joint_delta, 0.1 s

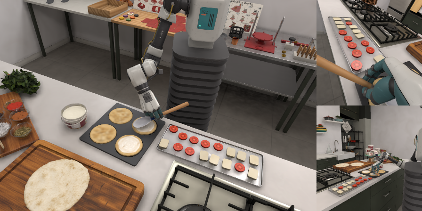R joints 10 16 110 45 -87 -5, 455 -193 51, -15 32 -94, 91 41 0, 11, tips 15 32 124, 25 58 126, 7 59 125, -10 43 56, -22 42 51. Torso joints 449. Base. Camera 1224 -161 758, -77 -4 -64, -10 99 6

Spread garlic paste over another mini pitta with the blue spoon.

R457498557494495520489t503524491i497486495m498490496r500500500l501499500 B500500500
